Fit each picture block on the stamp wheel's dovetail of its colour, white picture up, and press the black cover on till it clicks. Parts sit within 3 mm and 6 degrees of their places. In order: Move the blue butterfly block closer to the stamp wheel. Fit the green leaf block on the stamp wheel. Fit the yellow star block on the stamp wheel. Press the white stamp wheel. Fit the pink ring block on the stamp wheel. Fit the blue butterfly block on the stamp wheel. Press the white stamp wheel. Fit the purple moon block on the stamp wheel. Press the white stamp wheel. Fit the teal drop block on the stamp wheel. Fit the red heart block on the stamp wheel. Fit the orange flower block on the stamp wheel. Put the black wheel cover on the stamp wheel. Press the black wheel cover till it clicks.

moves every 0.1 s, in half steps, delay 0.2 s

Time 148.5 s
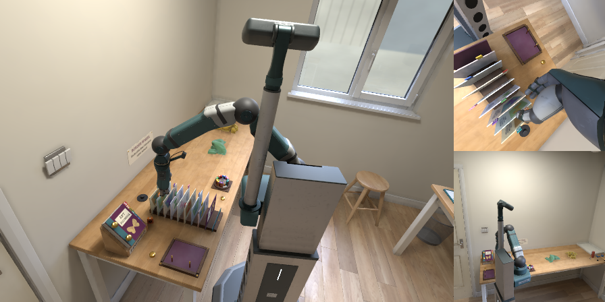C533 R448685458500580560494560420040t515519625i521574626m504575626e524583449

hold
R497492497500494500500
R492488490500486498500
R482506481501474496500
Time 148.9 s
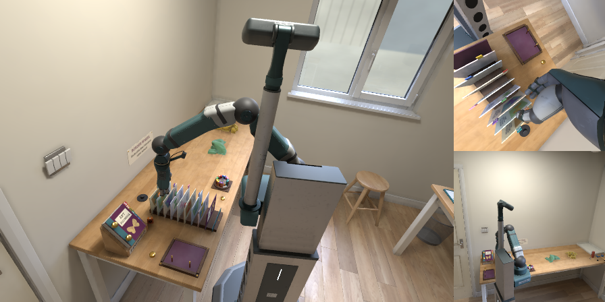C533 R448684458499580560495560420040t515519625i521574626m504575626e524583449

R474534473501462494500
R466564464500452492500
R462586457500444492500
R464594455498444492500
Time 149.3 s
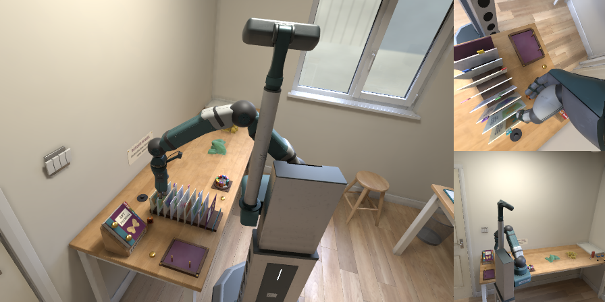C533 R443689453489580559515560422040t515519625i521574626m504574626e517590446

R466588458499450494500
R474576465499460496500
R482564471499468496500
R488550480500478498500
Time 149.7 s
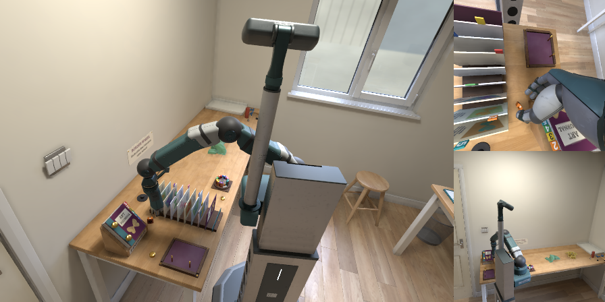C533 R434708443472582551548558434040t515519625i521574626m504575626e507605441

R491536488500486500500
R497518495
R500504498500498500500
hold
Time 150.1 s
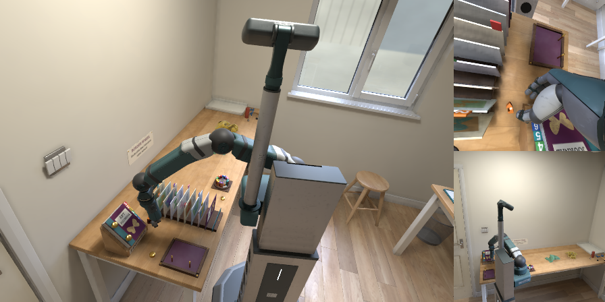C533 R432718439467582546558556441040t515519625i521574626m504575626e504612439

hold
R493504514500508500500
R484508528502514500500
R478518540502520498500
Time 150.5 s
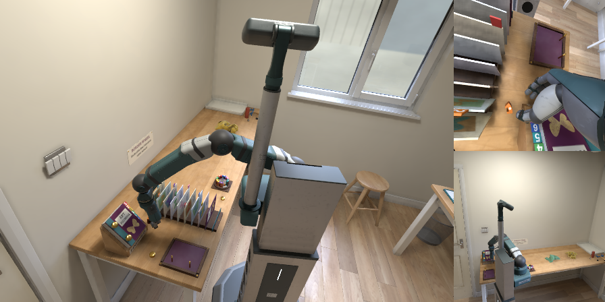C533 R430719441468582547556556439040t515519625i521574626m504575626e504613440

R478528542502522498500
R485534526
R494534510500504500500
R500532500
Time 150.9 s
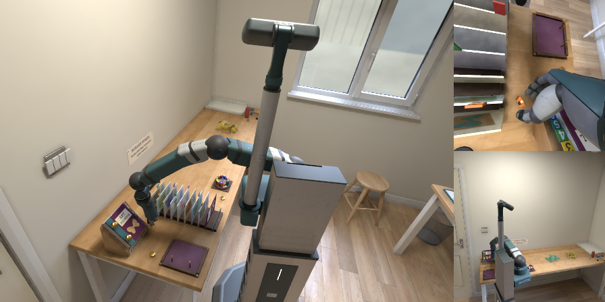C533 R427724448475582551550556434040t515519625i521574626m504574626e500622443

R502532500
R500528500
R500524500
R500514500
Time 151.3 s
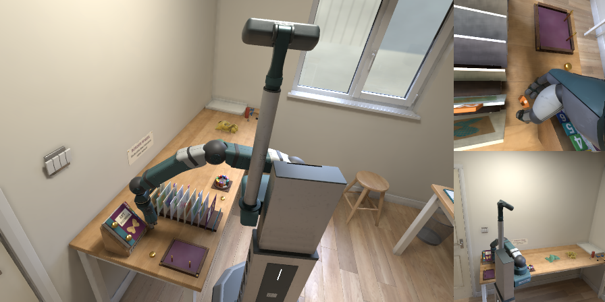C533 R427732448475582551549556433040t515519625i521574626m504574626e499628443

hold
hold
Rt500506500i500493500m500494500
hold
Rt500506500i500493500m500494500
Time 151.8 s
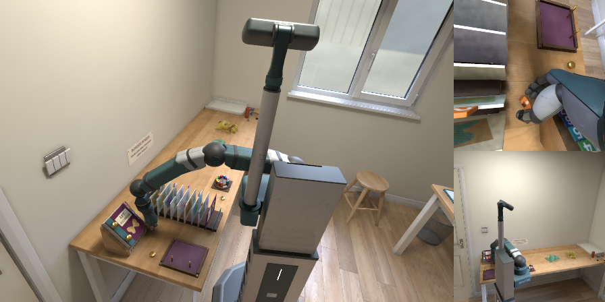C533 R427733448475582551549556433038t515520625i521573626m504573626e499629443

Rt500505500i500493500m500494500
Rt500505500i500493500m500494500
Rt500505500i500493500m500494500
Rt500505500i500493500m500494500
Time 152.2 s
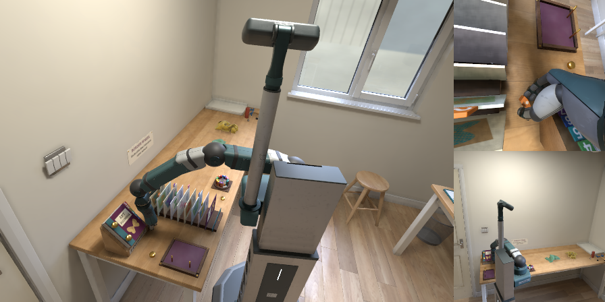C533 R427733448475582551549556433022t515527625i521563626m504565626e499629443

Rt500500499i500498499m500494499
Rt500499500m500494500
Rm500494500
Rm500495500
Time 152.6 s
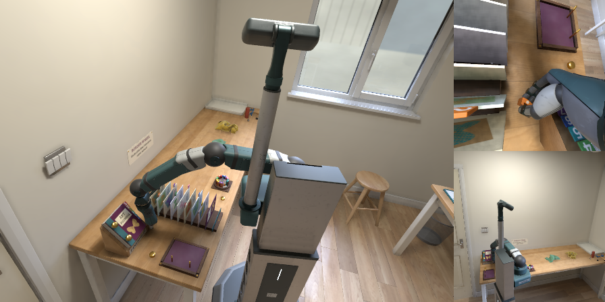C533 R427733448475582551549556433014t515529624i521559625m504558625e499629443

Rt500502499
Rt500507499i500498500m500499499
Rt501511497i500495498m500498498
Rt501512497i500494498m501497498
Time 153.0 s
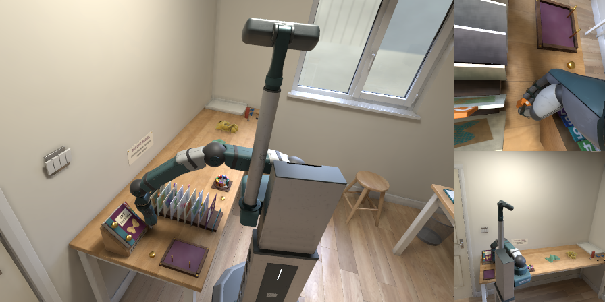C533 R427733448475582551549556433013t515529624i521559625m504555626e499629443

Rt500509497m501495497
Ri500494498m501494497
Rm500494497
Rt500509498
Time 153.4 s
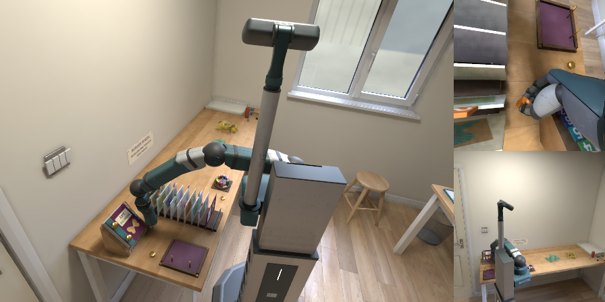C533 R427733448475582551549556433009t516532624i521558625m504556626e499629443

R502498500
R500484500
R502468498
R513450495500502492500
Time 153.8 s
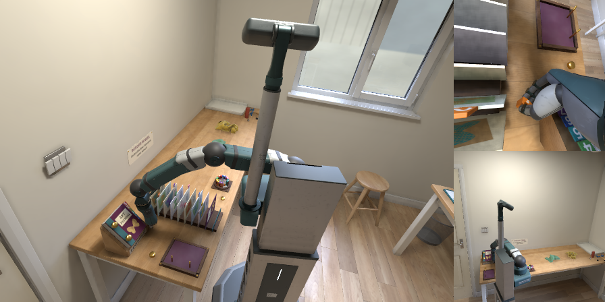C533 R427732448475582551549556433009t516532624i521557625m504555625e499628443

R525434491502504483500
R533418485502502481500
R542402485502498483500
R549390491499492488500
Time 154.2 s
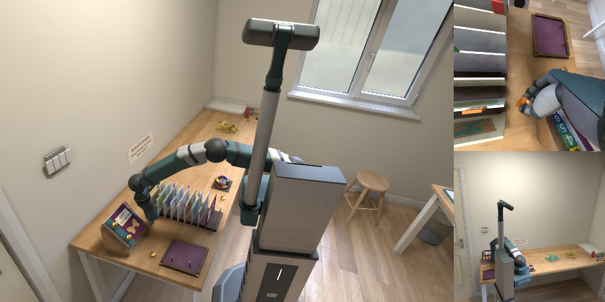C533 R431721447482584552552553433009t516532624i521557625m504555625e501620442

R556386502498486492500
R569398524495482497500
R580418550492478502500
R591446572492480502500
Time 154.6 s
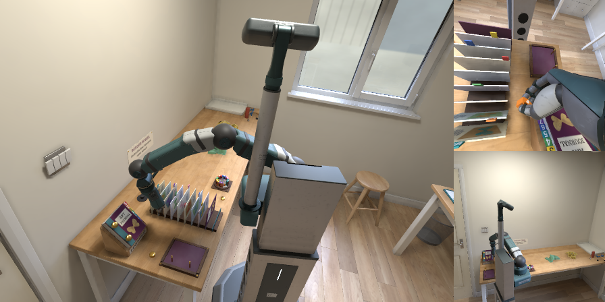C533 R444695447483585549562548438009t516532624i521557625m504555625e511598443

R596472584492484500500
R597494588492488500500
R597506588493494497500
R596514586493500495500
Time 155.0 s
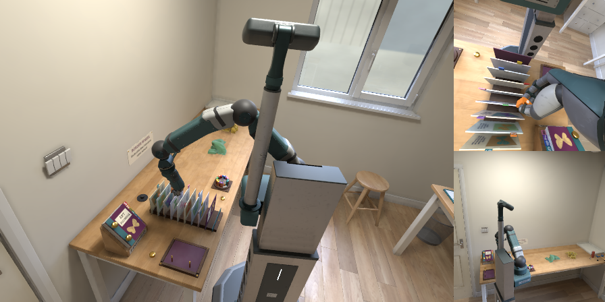C533 R461688461476588542569546443009t516532624i521557625m504555625e527580452

R594520584492504493500
R594526584494510491500
R592532583492514490500
R591540579491516488500
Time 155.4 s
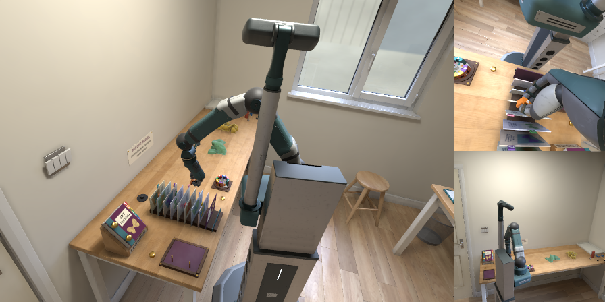C533 R484692483480591537569540440009t516532624i521557625m504555625e536574461

R588546577489516486500
R582554576484514485500
R575560574481512486500
R564562568479508486500
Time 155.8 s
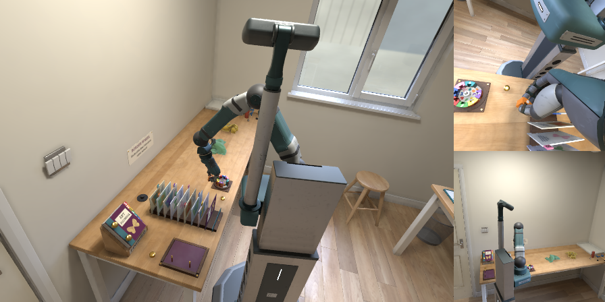C533 R502700498491595531566529431009t516532624i521557625m504555625e536578475

R554560560479506488500
R540550553482506494500
R529538549487506497500
R519526539493508497500
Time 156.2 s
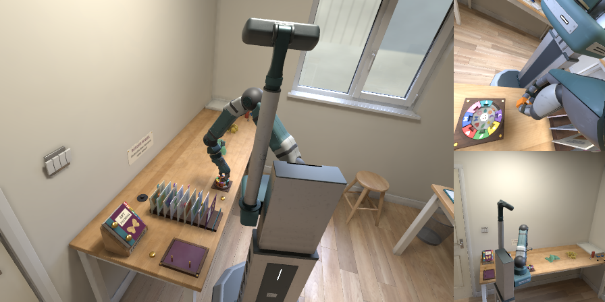C533 R516714514502599515563510423009t516532624i521557625m504555625e534589491

R508516529500508498500
R501508514
R498502502502502502500
hold
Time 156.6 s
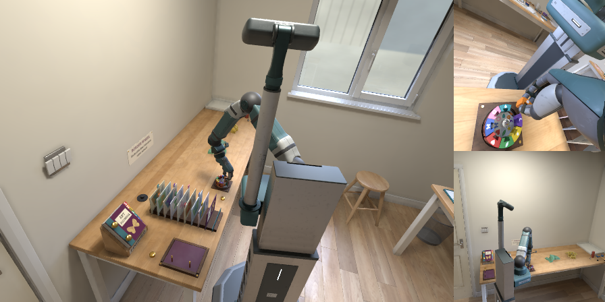C533 R519718521503599511559507420009t516532624i521557625m504555625e535594498

hold
hold
R500504500
R500508500
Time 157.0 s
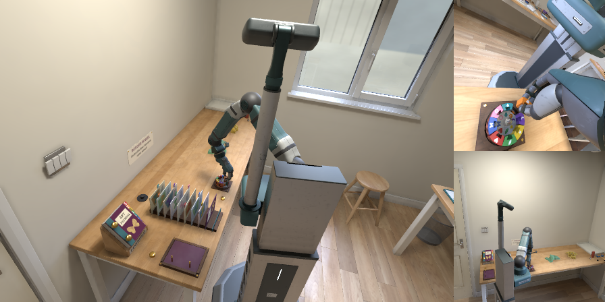C533 R519718521503599512559508420009t516532624i521557625m504555625e535593497

R502508500500498500500
R502508500
R500510500
R500510502500500500500
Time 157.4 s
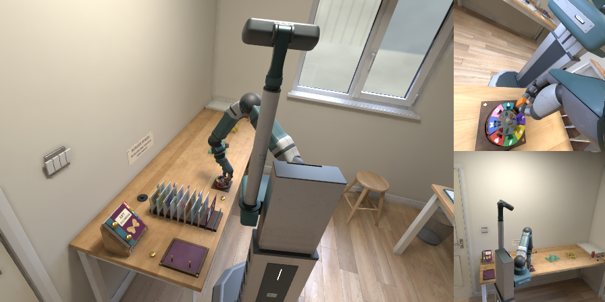C533 R519720521503599512559508420009t516532624i521557625m504555625e534594498

R500510502
R500510500
R498508500
R498508502
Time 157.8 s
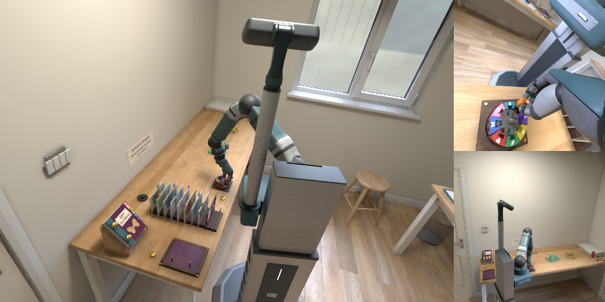C533 R519723521503599512559508420009t516532624i521557625m504555625e533596499

R500510502
R500510502
R500508500
R500506500
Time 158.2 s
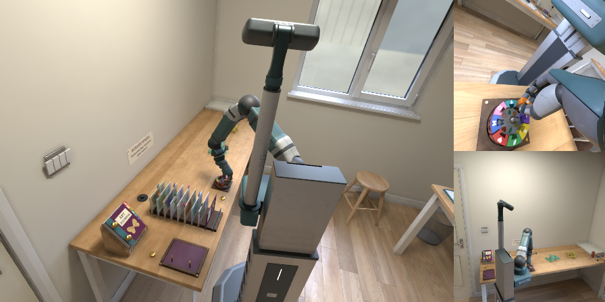C533 R519724521503599512559508420009t516532624i521557625m504555625e533598500

R500506500
R500506502
R500506502
R500506500
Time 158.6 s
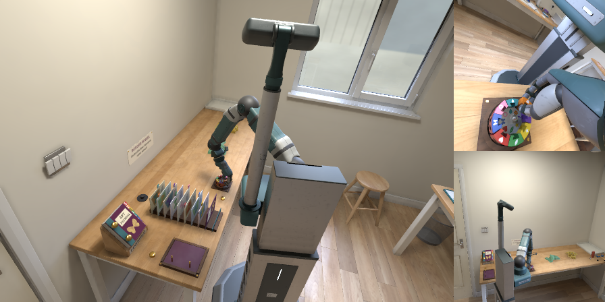C533 R519726521503599512559508420009t516532624i521557625m504555625e532599500

R500506500
R500506500
R500506500
R500508500t499509498i499495499
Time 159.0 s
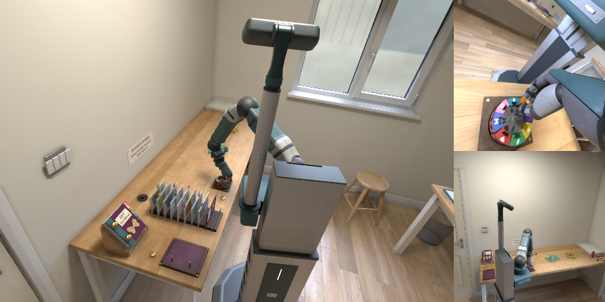C533 R519727521503599512559508420009t516532624i521557625m504555625e532600501

R500508500
R500508502
hold
hold
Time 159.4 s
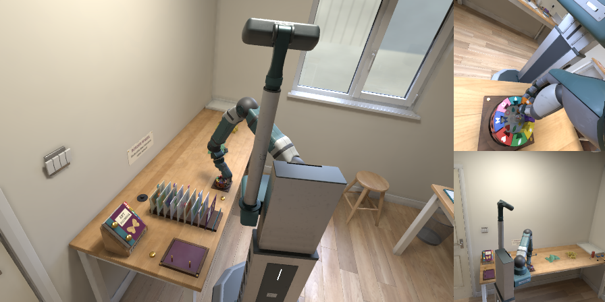C533 R519729522503599512559508420009t515532624i521557625m504555625e531601501

hold
Rt500505499i500498499m500497499
Rt501500500i500501500m500499500
Rt500498500i500502500m500502500
R502500498t500496500i500504500m500504500
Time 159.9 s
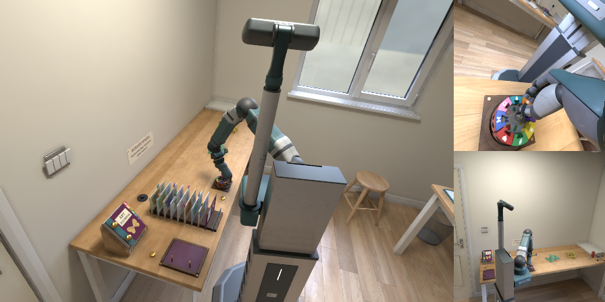C533 R519729522503599512559508420010t515531625i521557625m504556626e531601501

Rt500496500i500504500m500505500
R500500500t500498500i500504500m500507500
Ri500503500
hold
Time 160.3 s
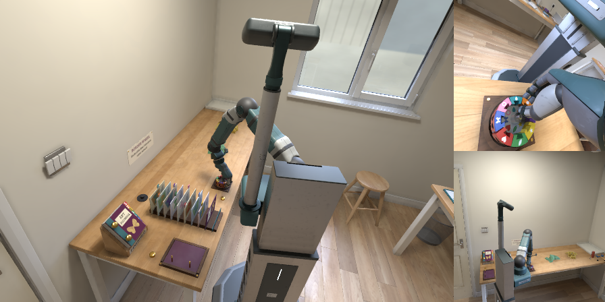C533 R519729521503599512559508420018t515528625i521561625m504560626e531601501

hold
R502500500
hold
hold
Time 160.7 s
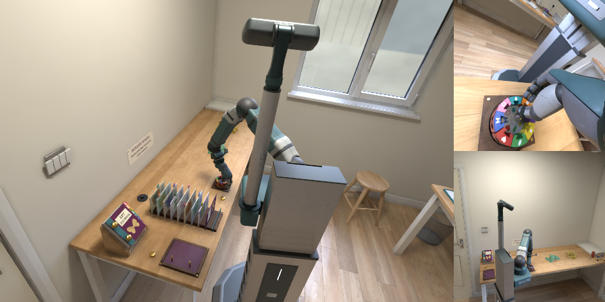C533 R519729521503599512559508420021t515528624i521564625m504564626e531601501

hold
R500484498
R498468500
R491456504506506499500t500501500
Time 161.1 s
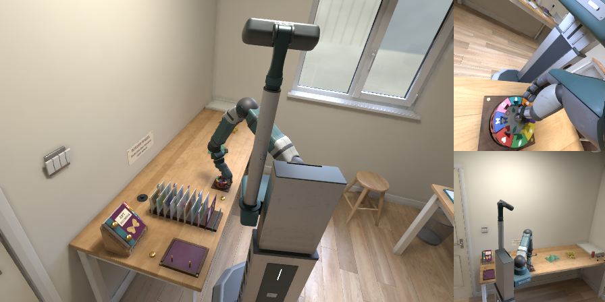C533 R519729521503599512559508420021t515528625i521564625m504564626e532600501

R477450509516516497500t500497500i500504501m500504500
R458452513526528496500
R442458517534538497500t500498500i500504500
R432466515536546498500
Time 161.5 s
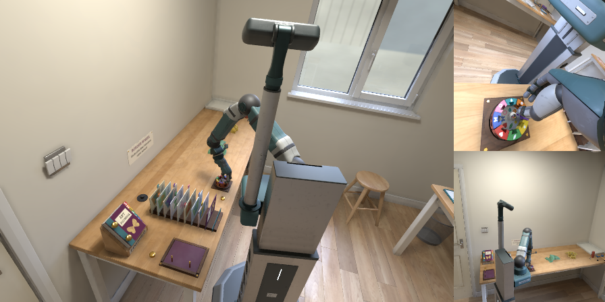C533 R515719523505598519553514416024t515527625i521566626m504566626e533594496

R423470513537550502500
R418474510536552505500
R417476506532556507500
R416478500531556512500
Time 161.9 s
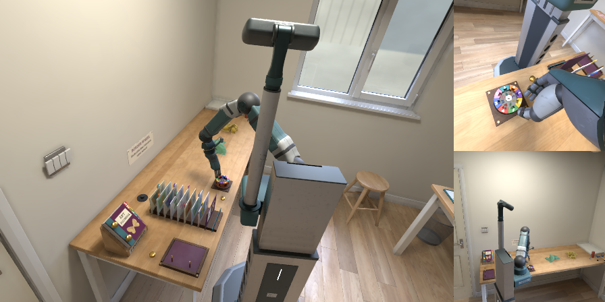C533 R500711526517589542521538410028t515525625i521568625m504568626e530592490

R413482494528558514500
R410484489524558517500
R406488483521558520500
R403490478517558521500
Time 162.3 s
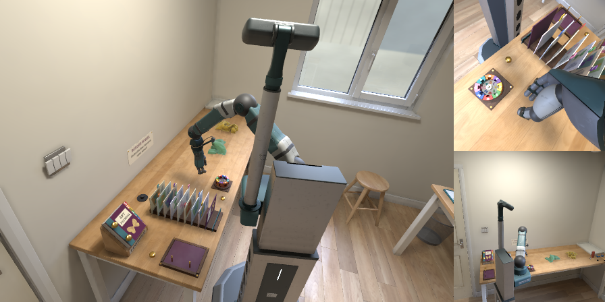C533 R481706526530581550480557420028t515525625i521568625m504568626e525593485

R402490472513560524500
R399494467510560527500
R395498461506558529500
R394502455502558530500
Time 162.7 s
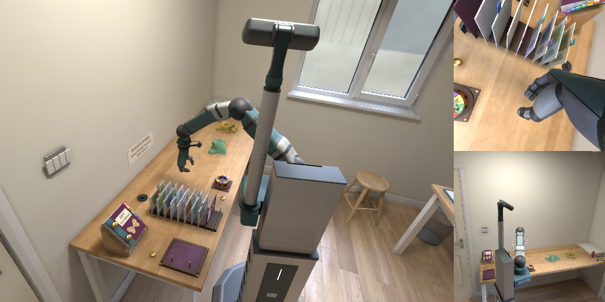C533 R460704520539581544440559446028t515525625i521568625m504568626e520597481

R393506450499558531500
R392512446495556532500
R394518443491554533500
R397526442489550533500
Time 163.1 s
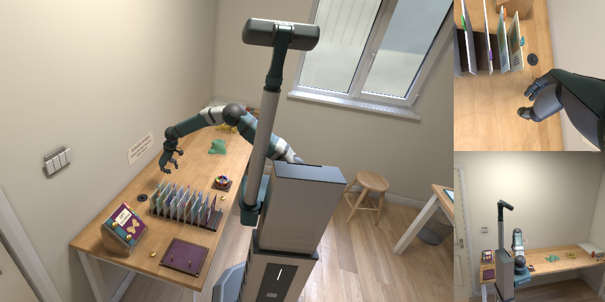C533 R437705510536589528412542479028t515525625i521568625m504568626e513603476

R404534443486546532500
R419546448486538528500
R433554455487530523500
R452558465489522517500
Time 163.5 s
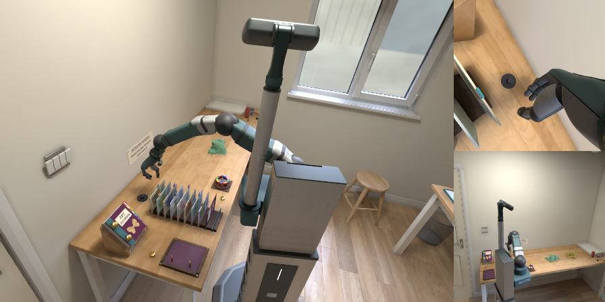C533 R413712496520598506403519513028t515525625i521568625m504568626e506614471

R471558478492514512500
R485550487495508507500
R494538493499504504500
R500522498
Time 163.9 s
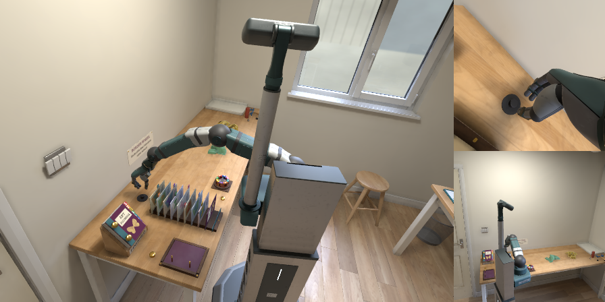C533 R405723490512599498403512523028t515525625i521568625m504568626e502625469

hold
R500500500500500500500
hold
hold
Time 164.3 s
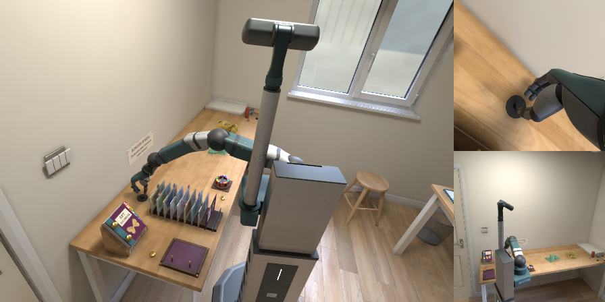C533 R404727490510599497404511524028t515525625i521568625m504568626e501627469

R500512502
R500524502
R500528502
R500528500
R500524500500500502500
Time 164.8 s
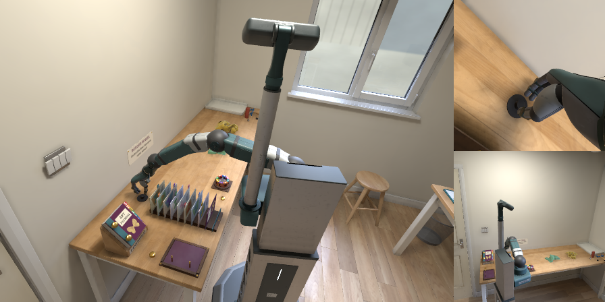C533 R404731490511599497404511524028t515525625i521568625m504568626e501630469

R500520500
hold
R500502500
Rt500506500i500495500m500494500
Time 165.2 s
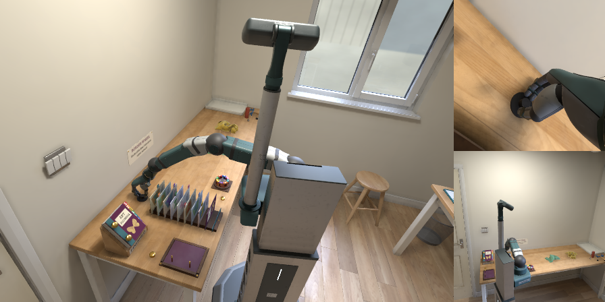C533 R404735490510599498404510524028t515525625i521568625m504568626e500633470

hold
Rt500506500i500495500m500494500
Rt500499500i500495500m500494500
Ri500499500m500497500
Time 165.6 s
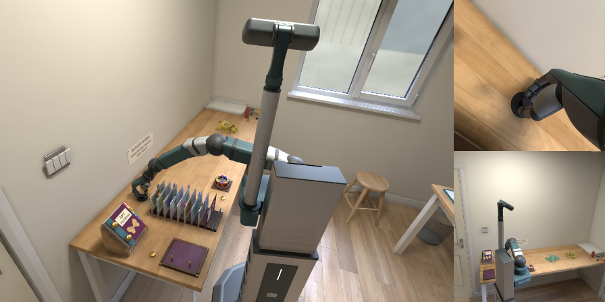C533 R404735490510599498404510524019t515529625i521564625m504563626e500633470

Rt501506498i500498499m500499499
Rt501512497i500497499m500500499
Rt501514496i500495498m500498498
Rt501511497i500494498
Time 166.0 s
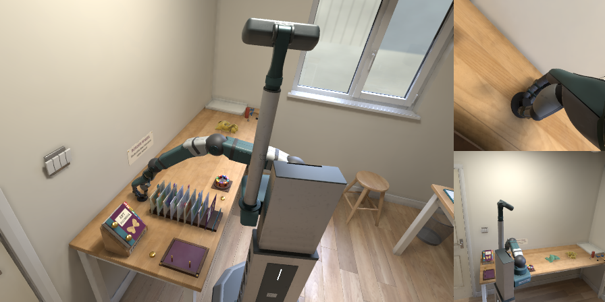C533 R404735490510599498404510524018t515529624i521562625m504561626e500633470

hold
Rt500506499i499495499
hold
hold
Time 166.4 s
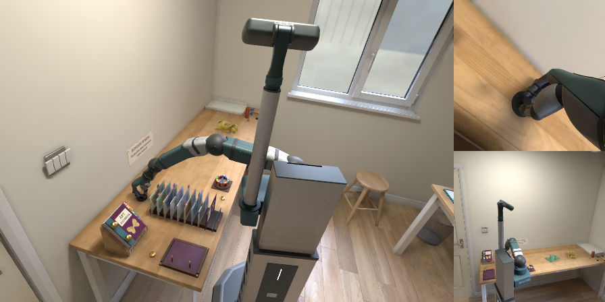C533 R404735490510599498404510524016t515531624i521563625m504562625e500633470

R498488500
R495476507
R490474529500504500500
R493478553500508500500
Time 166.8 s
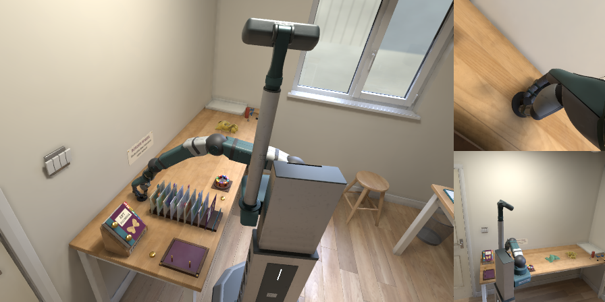C533 R404734490510599498404510524016t515531624i521562625m504561625e501632470

R516480574500512500500
R545480586500516500500
R571478591500518500500
R587480590500518500500
